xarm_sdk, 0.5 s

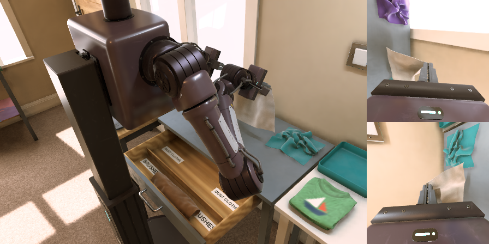R 494 -157 1103, 84 0 -55, -55 1 -84, 2. L 493 65 1116, 84 0 -54, 54 1 84, 2. Base. Camera -241 -682 1613, 45 67 -59, 79 -61 -10
right.set_servo_cartesian([494.0, -156.5, 1103.3, -123.2, 0.1, -90.3])
right.set_gripper_position(14)
left.set_servo_cartesian([492.7, 64.8, 1116.3, 122.8, 0.3, 90.0])
left.set_gripper_position(14)
base.move(0.0, 0.0, 0.0)

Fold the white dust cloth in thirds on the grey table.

right.set_servo_cartesian([493.8, -156.5, 1103.4, -123.1, 0.1, -90.3])
right.set_gripper_position(28)
left.set_servo_cartesian([492.6, 65.0, 1116.4, 122.7, 0.4, 90.0])
left.set_gripper_position(28)
